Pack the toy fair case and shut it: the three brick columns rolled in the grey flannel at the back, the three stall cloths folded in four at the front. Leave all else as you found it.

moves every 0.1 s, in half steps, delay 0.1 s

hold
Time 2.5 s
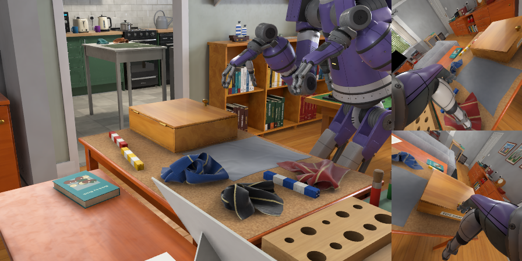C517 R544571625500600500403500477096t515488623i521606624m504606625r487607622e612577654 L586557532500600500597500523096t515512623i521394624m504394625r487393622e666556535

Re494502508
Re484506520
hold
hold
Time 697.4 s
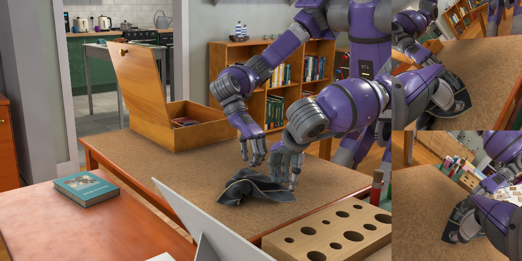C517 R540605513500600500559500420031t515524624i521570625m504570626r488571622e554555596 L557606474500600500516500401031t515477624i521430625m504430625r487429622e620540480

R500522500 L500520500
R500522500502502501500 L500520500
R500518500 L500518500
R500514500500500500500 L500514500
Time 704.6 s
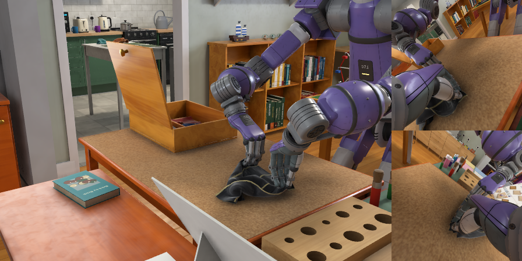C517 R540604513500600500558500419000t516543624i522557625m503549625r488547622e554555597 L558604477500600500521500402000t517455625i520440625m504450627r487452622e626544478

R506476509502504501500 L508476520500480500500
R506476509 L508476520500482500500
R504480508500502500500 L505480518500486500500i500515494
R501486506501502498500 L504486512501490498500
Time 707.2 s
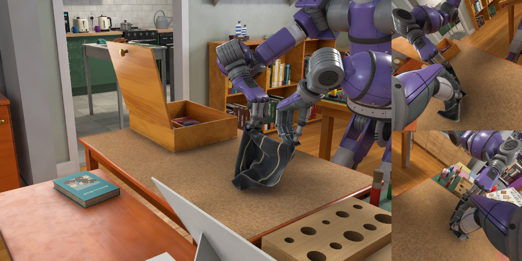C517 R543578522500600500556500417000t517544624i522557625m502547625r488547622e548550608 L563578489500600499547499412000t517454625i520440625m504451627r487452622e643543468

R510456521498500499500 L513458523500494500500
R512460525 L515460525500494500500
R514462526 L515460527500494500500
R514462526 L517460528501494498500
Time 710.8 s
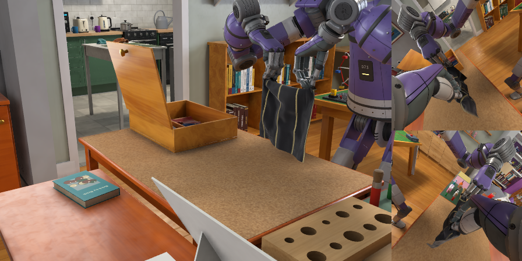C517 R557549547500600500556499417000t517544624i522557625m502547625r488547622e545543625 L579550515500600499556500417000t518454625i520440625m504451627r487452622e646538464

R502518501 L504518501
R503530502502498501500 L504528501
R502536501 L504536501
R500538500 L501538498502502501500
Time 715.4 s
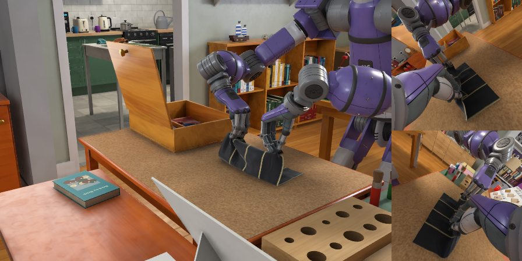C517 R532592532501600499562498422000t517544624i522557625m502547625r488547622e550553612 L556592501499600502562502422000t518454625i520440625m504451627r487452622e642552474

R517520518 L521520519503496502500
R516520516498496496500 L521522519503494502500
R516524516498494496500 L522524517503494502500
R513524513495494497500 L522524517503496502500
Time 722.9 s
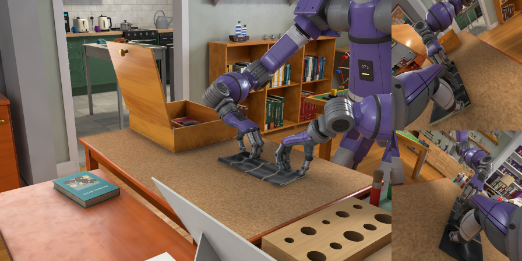C517 R543610538514598485566479428031t515524625i521570625m504570625r487571622e559562620 L570610509493599507568510427031t515476625i521430625m504430625r488430621e660560478

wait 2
R499502502
R497502505
R496502509t501499500
R495502511
R494502513 Lt500501499
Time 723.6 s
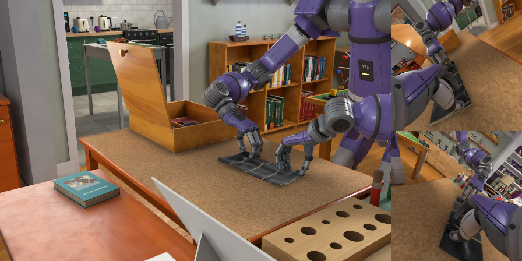C517 R542610540514598485566479428029t515526624i521570625m504570625r487571622e559562621 L570610509493599507568510427031t515476625i521430625m504430625r488430621e660561478

R494502513t501497500
R495502514t500496500
R495500514
R495500514t500495500
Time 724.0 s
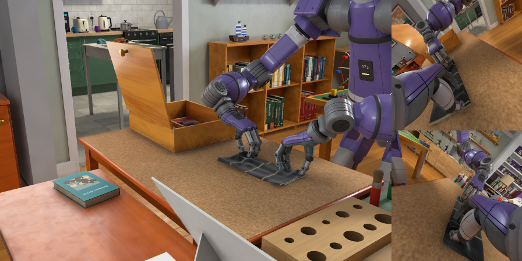C517 R541610542514598484566479428029t515526624i521570625m504570625r487571622e559562623 L570610509493599507568510427030t515476624i521430625m504430625r488430621e660561478

R497500512
R496502509t500497501 Lt501502501
R497502508m500499500r500498500
Rt501504500i500497500m500498500r500494500
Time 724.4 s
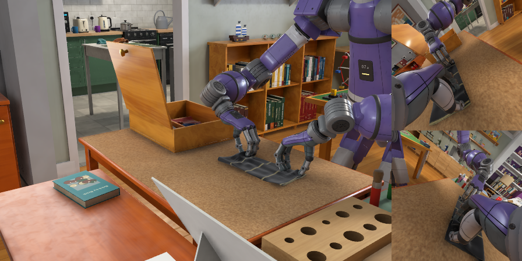C517 R541610544514598484566479428031t515524624i521570625m504570625r487571622e559561624 L570610509493599507568510427031t515476624i521430625m504430625r488430621e660561478

Rt501509498i500494499m500496499
Rr500495500
Rt500504499m500497499r500497500 Lt500503501
Rt499493502i500505501m500503501r500506500
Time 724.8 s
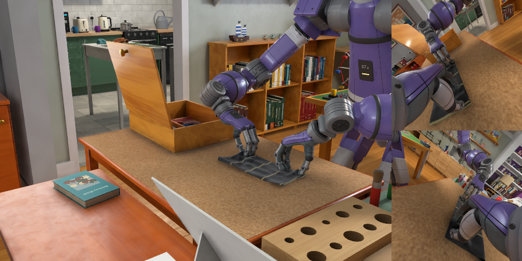C517 R540610545514598485566479428018t516532622i521564624m504567625r487564622e559561625 L570610509493599507568510427031t515476624i521430625m504430625r488430621e660561478

hold
hold
R498498499t500495501
R498500499t500495501
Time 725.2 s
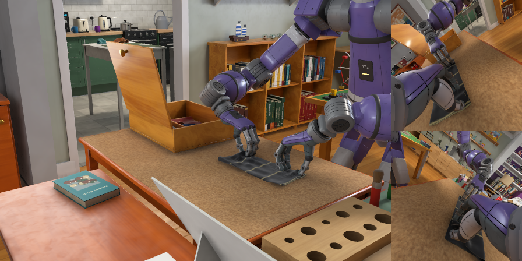C517 R541610545514598484566479428027t515527624i521569625m504570626r487570622e559561625 L570610509493599507568510427031t515476625i521430625m504430625r488430621e660561478

Rt500495500
hold
Rt500496500
R500498500
R500494500
R500488500
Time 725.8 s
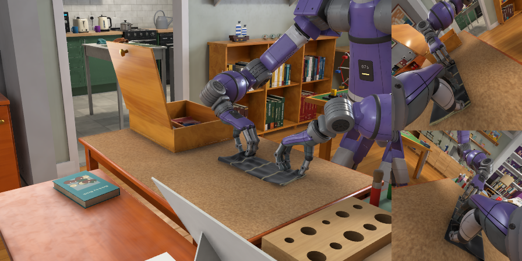C517 R541610545514598485566479428032t515522624i521570625m504570626r487571622e559561625 L570610509493599507568510427031t515476625i521430625m504430625r488430621e660561478

R500484500502500501500t500501500
R497482501507500504500t500502500
R496486499510500510500 Lt501503500
R494488498515500513500
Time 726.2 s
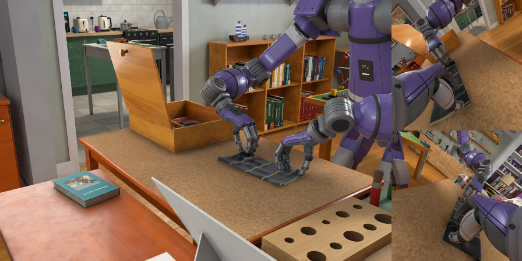C517 R540606545512598487567483428032t515523624i521570625m504570626r487571622e557560625 L570610509493599507568510427031t515476625i521430625m504430625r488430621e660561478

R494492498519500518500t500501500
R491496499521500519500
R494500498518500517500
R496504499512500511500
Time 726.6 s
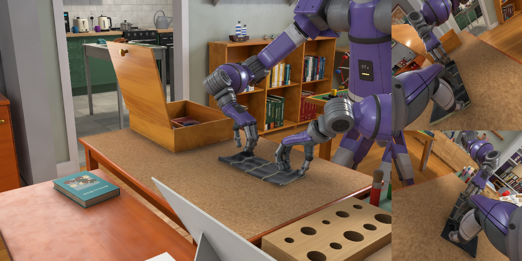C517 R538605545500600500568500427031t515524624i521570625m504570626r487571622e555558623 L570610509493599507568510427031t515477624i521430625m504430625r488430621e660561478

R497508501507500507500 Lt500502500
R498512503
R501514503
R501514503
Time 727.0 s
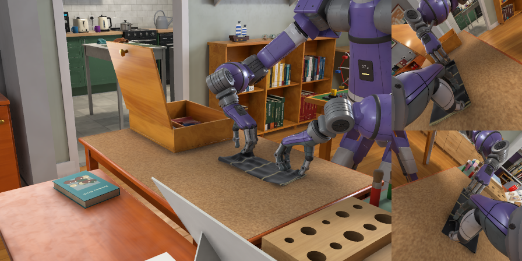C517 R538607546495600505568507427031t515524624i521570625m504570626r487571622e555558623 L570610509493599507568510427031t515477624i521430625m504430625r488430621e660561478

R499514502
R499512502
R500510500 Lt500502501
R500506500
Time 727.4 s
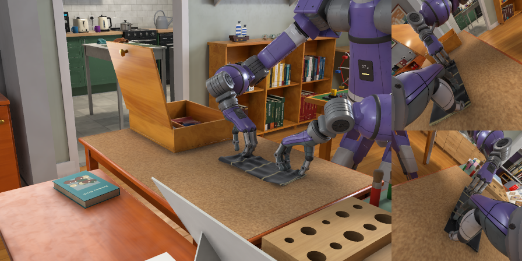C517 R537610546496600505568507427031t515524624i521570625m504570626r487571622e556558623 L570610509493599507568510427031t515477624i521430625m504430625r488430621e660561478

R500504500
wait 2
Rm500500499
hold
Ri500501500m501500499
hold
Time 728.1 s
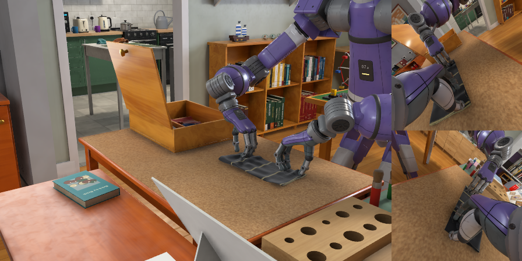C517 R537610546496600505568507427031t515524624i521570625m504570626r487571622e556558623 L570610509493599507568510427031t515476624i521430625m504430625r488430621e660561478

Rm500500501
Lt500502500
hold
R500502500
hold
Rm500500499
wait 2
R500498500 L500498500
R500492500 L500492500
R499484502m500500501 L498484499
R498478499 L498478499t500499500
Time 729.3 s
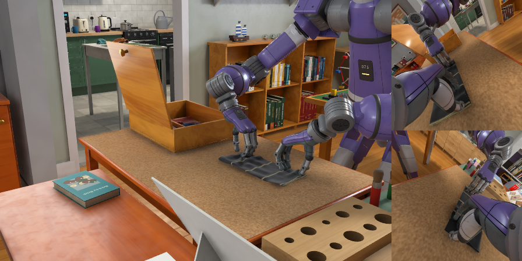C517 R538609546496600505568507427031t515524624i521570625m504570625r487571622e555558623 L570609509493599507568510427033t515478624i521430625m504430625r488430621e660560477

R495474497 L500476500
R489474495499500497500 L501476498498500499500
R480470491 L498472496498500496500
R473470489497500498500 L496470495496502495500
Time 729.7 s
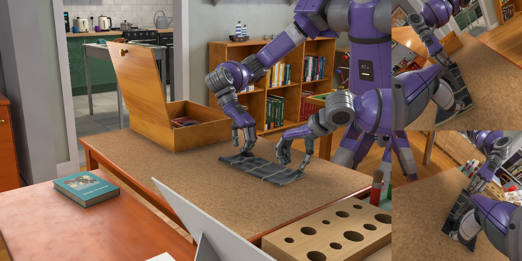C517 R536604545497600505568506427031t515524624i521570625m504570626r487571622e553556622 L570604508493600506568509427032t515477624i521430625m504430625r488430621e660558476

R468468486497500498500 L496470495496502495500
R467468485498502496500 L499470494494502494500
R464466483497502498500 L500470493494502494500
R465468484495500497500 L500470493494500494500
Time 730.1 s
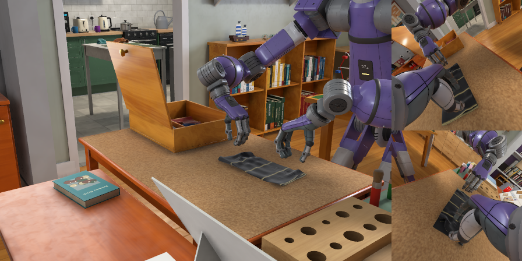C517 R530597542499600503567503426031t515524624i521570625m504570626r487571622e550553617 L570598507497600503567504426032t515477624i521430625m504430625r488430621e657556474

R470472487497500498500 L499476494495500497500
R480480491498500499500 L498482496497500498500
hold
R496496499 L500496500
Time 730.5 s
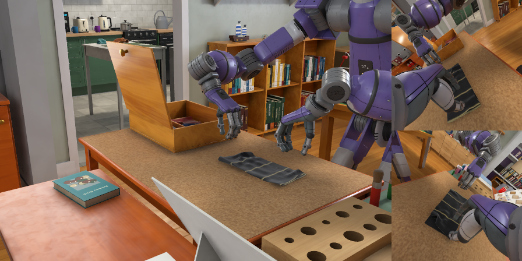C517 R524592540500600500567500426031t515524624i521570625m504570626r487571622e548550613 L570594506500600500567500426032t515477624i521430625m504430625r488430621e655554472

hold
R500500500
R501502498t500497500i500502500m500502500r500502500 Lt500503500i500497500m500497500r500497500
R504504491t500492500i500507500m500508500r500508500 L497502505500502500500t500507500i500492500m500492500r500492500
R507506483500502500500i500507500 L492504512t500507500
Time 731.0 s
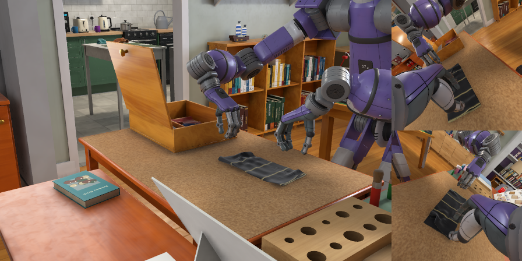C517 R524592539500600500567500426036t515521625i521573625m504573626r487573622e548550613 L569593506500600500567500426037t515479624i521427625m504427625r488427621e655554472

R512508472 L488506518500502500500
R517510464500504500500 L484508523500502500500
R518512459 L483510525500504500500
R518512459498504499500 L482510526
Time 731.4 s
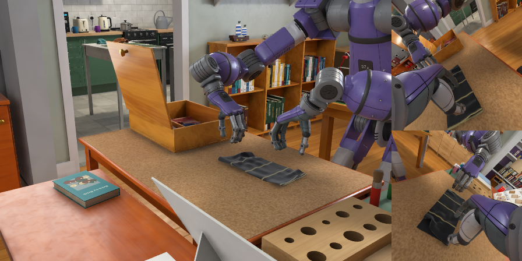C517 R527594532500600501566500425047t515516624i521578625m504578626r487579622e549551608 L566595510500600500565500424046t515484624i521422625m504422625r488422621e651555475

R518512459 L482510526500502500500
R521512461500502500500 L481510528500502500500
R523512462500502500500 L481512528
R523514462 L479514531500502500500
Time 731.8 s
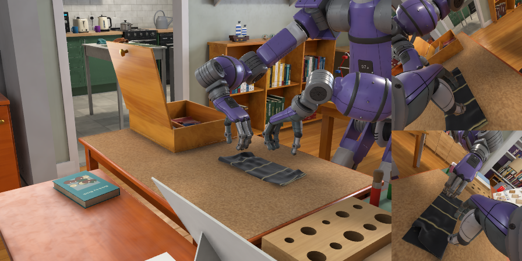C517 R531597524500600500564500423047t515516624i521578625m504578626r487579622e551553603 L563597516500600500564500423047t515484624i521422625m504422625r488422621e646557478

R526518465 L476516532
R527518467 L473516533
R526522469 L474518531
R523522472 L475520529
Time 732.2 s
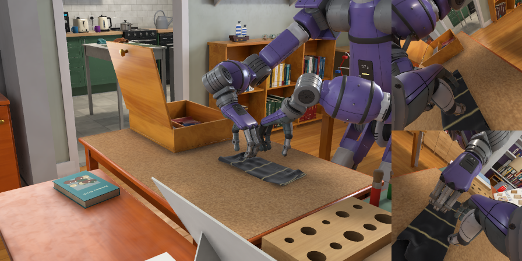C517 R537600517501600500564500423047t515516624i521578625m504578626r487579622e553554597 L557601523501600500564500423047t515484624i521422625m504422625r488422621e641559482

R519520479 L481518521
R513514485 L487514515
R508510491 L494508508
R502504497
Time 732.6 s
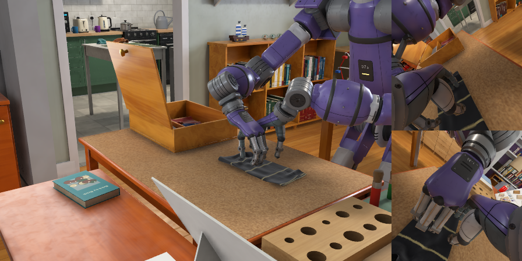C517 R540604514501600500564500423047t515516624i521578625m504578626r487579622e555556595 L554604526500600500564500423047t515484624i521422625m504422625r488422621e638561485

hold
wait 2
R500506500 L500508500
R500512500 L500514500
R500520500499500502500 L500520500499500502500
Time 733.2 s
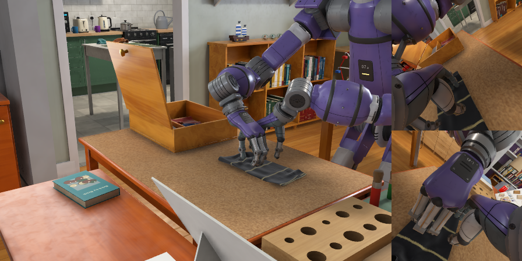C517 R540605514501600500564500423047t515516624i521578625m504578626r487579622e555556595 L554605526500600500564500423047t515484624i521422625m504422625r488422621e638561485

R500522500 L500522500
R500522500 L502522501
R500516500 L500518500
R500514500 L500514500
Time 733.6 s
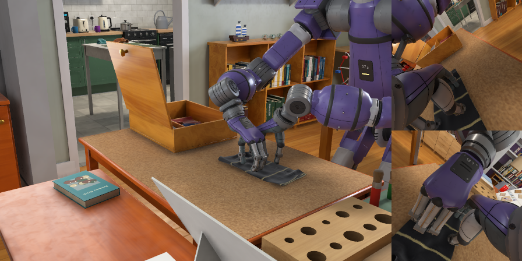C517 R540609514500600500564500423047t515516624i521578625m504578626r487579622e556557594 L555609526500600500564500423047t515484624i521422625m504422625r488422621e639562487

R499510502 L499510502
hold
hold
R500500500
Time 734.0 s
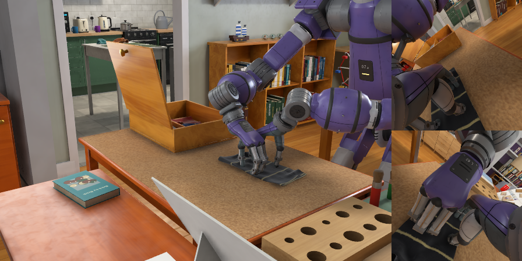C517 R539611514500600500564500423047t515516624i521578625m504578626r487579622e557557594 L554611526499600500564500423047t515484624i521422625m504422625r488422621e639563487

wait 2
R500504500 L501504498
R500506500 L501506498
R500508500 L500508500
R500510500 L500510500
hold
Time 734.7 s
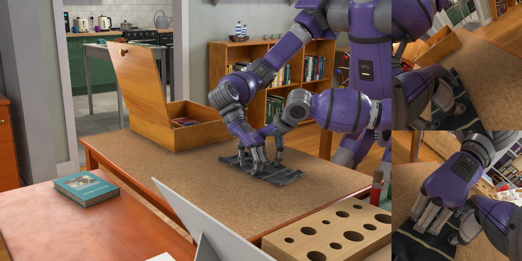C517 R540611514500600499564500423047t515516624i521577625m504578625r487579622e557557594 L554611526499600500564500423047t515484624i521423625m504422625r488422621e639563487

hold
Rt500501500 Li500500501
R499508502
Ri500501500
hold
Li501499500
Li501498500
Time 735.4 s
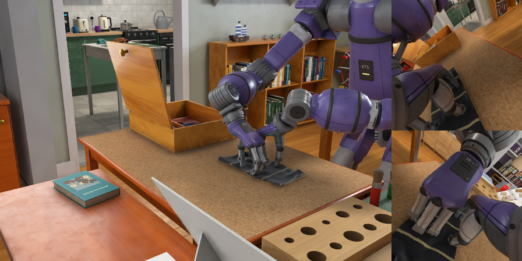C517 R540611514500600499564500423047t515515624i521577625m504578625r487579622e557557594 L554611526499600500564501423047t515485624i521423625m504422625r488422621e639563487

Rt500503500i500498500m500497500r500497500 Lt500497500i500503500m500502500r500503500
Rt500505500i500496500m500495500r500494500 Lt500495500i500505500m500505500r500505500
hold
R500506500t500505500i500495500m500495500r500494500 L501508498t500495500i500506500m500504500r500505500
Rt500505500i500496500m500495500r500494500 Lt500495500i500506500m500504500r500505500
R500508500t500505500i500496500m500495500r500494500 Lt500495500i500506500m500504500r500505500
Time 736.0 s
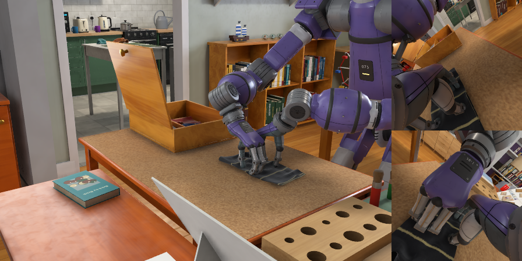C517 R540611514500600499564500423040t515518624i521573625m504572625r487572622e557557594 L554611526499600500564501423039t515481625i521427626m504428625r488428621e639563487

Rt500505500i500496500m500495500r500494500 Lt500495500i500506500m500504500r500505500
Rt500505500i500496500m500495500r500494500 Lt500495500i500506500m500504500r500505500
Rt500506500i500496500m500495500r500494500 Lt500495500i500507500m500504501r500505500
Rt500506500i500496500m500495500r500494499 Lt500494500i500507500m500504501r500505500
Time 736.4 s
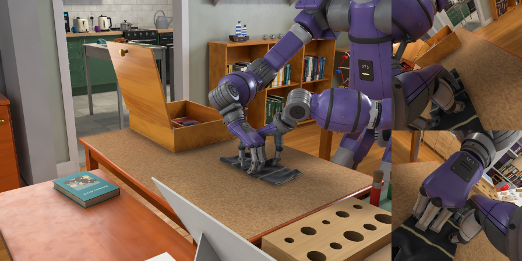C517 R539611514499600500564500423032t515520625i521568625m504566625r487564622e557557594 L554611527499600500564501423030t515477625i521432626m504433625r488434621e639563487

R502506501t500507500i500496500m500495500r500494499 L501510498t500494500i500507500m500505500r500505500
Rt500507499i500496500m500495500r500494500 Lt500494499i500507499m500506499r500505500
R500508500t500508499i500496500m500495500r500495500 Lt500494499i500508499m500506499r500505500
Rt501507500i500496500m500495500r500495500 Lt500494500i500507500m500505500r500505500
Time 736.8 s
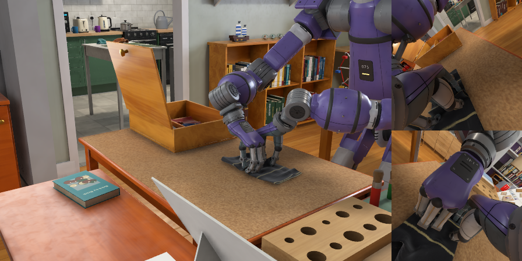C517 R540611514499600500564500423021t514525625i521564625m504561625r487557622e557557594 L554611527499600500564501423017t515471624i521440626m504439625r488440622e639563487

Ri500496500m500495500r500494500 L502508497i500506500m500504500r500505500
Rt500505500i500496500m500495500 Lt500496500i500501499m500504500r500505500
Rt500507500i500496500m500495500r500495500 L502510497t500494500i500500499m500505500r500505500
Rt500507499i500496500m500495500r500496500 Lm500505500r500505500
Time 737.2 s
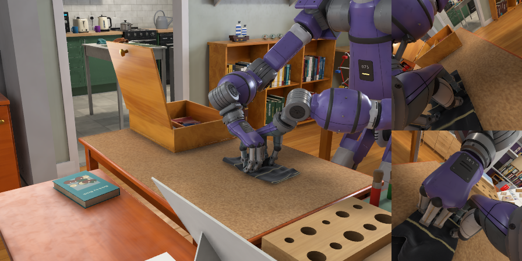C517 R539611514499600500564500423011t515530625i521559625m504555626r487551622e557557594 L554611526499600500564501423008t515467625i521444626m504444625r488446622e639563487

Rt500507499i500496500m500494499 Lt500494500m500505500r500505500
Rt501508499i500495500m500494499 Lt500498499m500505500r500505500
Ri500495500m500495500 Lm500505500
Rt501502500i500495500 Lt501491498i500503499m500502499r500500499
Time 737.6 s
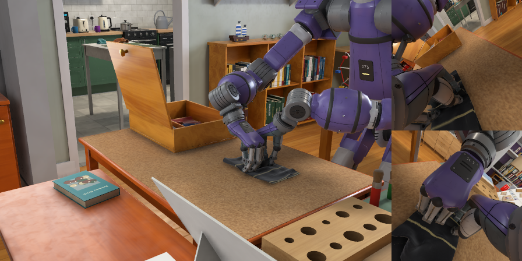C517 R540611514499600499564500423003t514534625i521554626m504550626r487547622e557557594 L554611526499600500564500423004t515465625i521443625m504449626r488452622e639563487

R499508502i500494499m500499499 L501508498t502480494i499508497m500503497r500499500
Rt500504499m500497499 Lt503470488i499513494m500506495
Rt501516495i499493497m501494497 Lt504470486i499514494m501508495
Rt503526491i499488495m501491496
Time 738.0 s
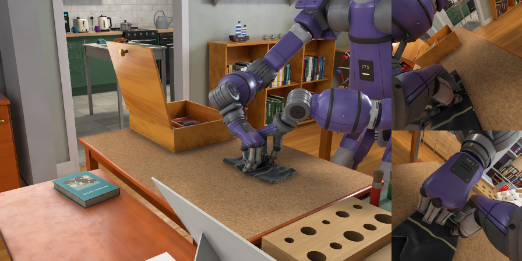C517 R540611514500600499564500423002t515533625i521551626m503550626r487547622e557557594 L554611526499600500564500423000t515460624i521446624m503448625r488451622e639563487

Rt504534485i498483492m501489494 L502508501
hold
Rt504532486
Ri496484492 L502510501
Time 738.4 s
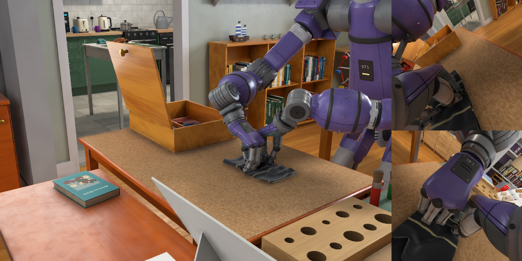C517 R540611514500600499564500423000t515537625i523551626m502549626r487547622e557557594 L554611526499600500564500423000t515460624i522446624m505447625r488451622e639563487

hold
hold
Ri497483492
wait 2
Ri499482492
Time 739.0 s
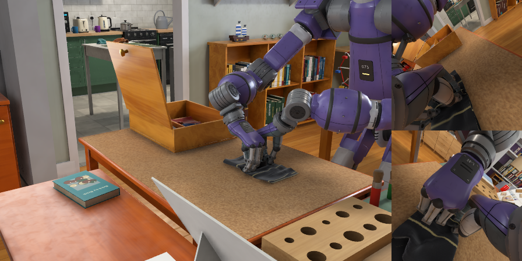C517 R540611514500600499564499423000t514537625i519552626m502549626r487547622e557557594 L554611526499600500564500423000t515460624i522446624m505447625r488451622e639563487

R497508501
hold
L502508501
hold
hold
L502510501
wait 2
